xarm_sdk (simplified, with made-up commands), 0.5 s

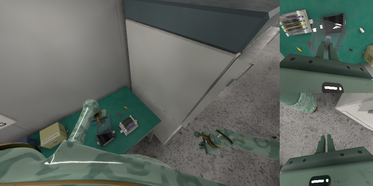R 301 -335 202, 1 -1 -100, 100 1 1, 8. L 309 350 208, 0 -1 -100, -49 87 -1, 15. Base. Camera 88 15 870, 64 15 -76, 22 -97 0
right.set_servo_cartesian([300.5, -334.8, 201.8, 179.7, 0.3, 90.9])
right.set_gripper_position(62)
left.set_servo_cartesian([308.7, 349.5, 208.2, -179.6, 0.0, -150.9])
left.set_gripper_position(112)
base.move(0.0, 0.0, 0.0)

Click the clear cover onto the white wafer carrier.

right.set_servo_cartesian([300.8, -333.6, 202.3, 179.7, 0.5, 90.9])
right.set_gripper_position(70)
left.set_servo_cartesian([308.8, 350.8, 207.9, -179.5, 0.0, -150.8])
left.set_gripper_position(77)
base.move(-0.1, -2.5, -0.5)
